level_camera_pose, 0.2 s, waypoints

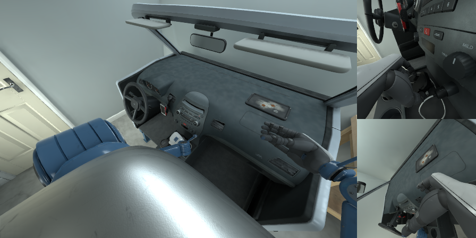R 382 415 314, -78 11 62, 60 39 69, 136, tips 21 -15 175, 30 148 177, 6 149 178, -18 150 173, -40 147 146. L 18 916 591, 22 90 37, 72 11 -69, 41, tips 21 -28 176, 20 -118 178, 9 -64 90, -14 -60 80, -31 -59 72. Camera 1635, 0 73 68, 100 0 0
R596604328422511562560539569136t500500500i500500500m500500500r500500500l500500500 L504729398522590537572511431041t500500500i500500500m500500500r500500500l500500500

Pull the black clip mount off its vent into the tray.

R596604328422511562561539569136 L504723395522590537572511431061t501517500i501490500m500503511r500501507l500501506
